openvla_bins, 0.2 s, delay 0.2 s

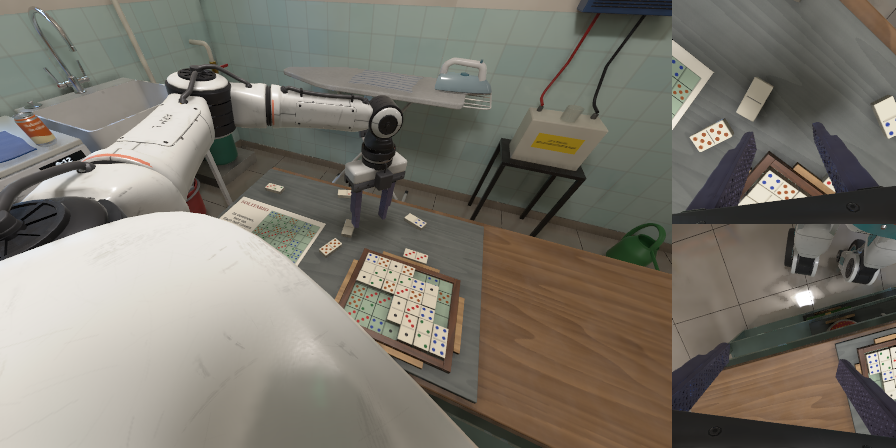R 314 223 151, 0 69 72, -66 -54 52, 128. L 86 -17 642, 0 70 71, 92 -28 28, 68. Base. Head 49 46. Camera 534, 0 -69 -72

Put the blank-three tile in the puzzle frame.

128 128 128 128 128 128 255 117 104 159 128 147 148 136 128 128 128 128 128
